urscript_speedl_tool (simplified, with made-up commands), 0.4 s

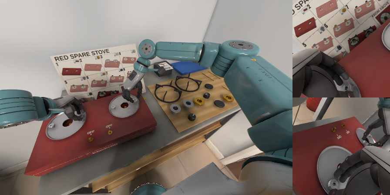R -56 348 338, 7 100 2, -83 7 -55, 23, tips 15 27 124, 24 66 126, 7 66 125. L -287 353 239, 9 99 6, 34 2 -94, 22, tips 16 -28 124, 24 -66 126, 6 -65 125. Base. Head -23 46. Camera 1275, 0 72 70, 100 0 0

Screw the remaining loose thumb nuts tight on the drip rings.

right: speedl(in_tool([0.002, 0.002, 0.018, -0.01, 0.05, -1.70]), a=5)
right: rq_move(193)
right: set_thumb([0.000, 0.000, 0.000])
right: set_index([0.000, 0.000, 0.000])
right: set_middle([0.000, 0.000, 0.000])
left: speedl(in_tool([-0.002, -0.001, 0.009, 0.03, 0.00, -0.70]), a=5)
left: rq_move(196)
left: set_thumb([0.000, 0.000, 0.000])
left: set_index([0.000, 0.000, 0.000])
left: set_middle([0.000, 0.000, 0.000])
set_base([0.000, 0.000, 0.000])
set_head([0.00, 0.00])
